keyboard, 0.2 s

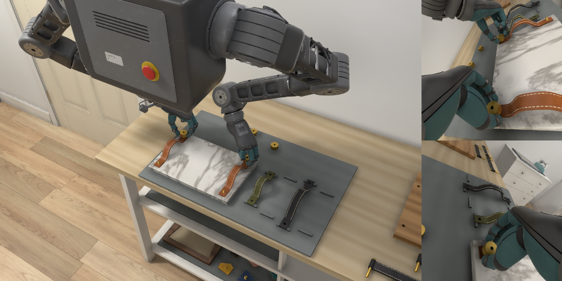R 60 1039 1015, 0 100 0, 43 0 -90, 24, tips 15 27 125, 24 67 126, 6 66 126, -10 40 66. L -158 1038 1151, 0 100 0, -99 0 11, 24, tips 15 -27 125, 24 -67 125, 6 -67 125, -10 -40 66. Base. Camera 1094, -4 69 73, 100 6 0

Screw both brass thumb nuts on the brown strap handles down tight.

R> w1 q9 x18 index 0 -1 0 L> a1 q7 x18 index 0 2 0
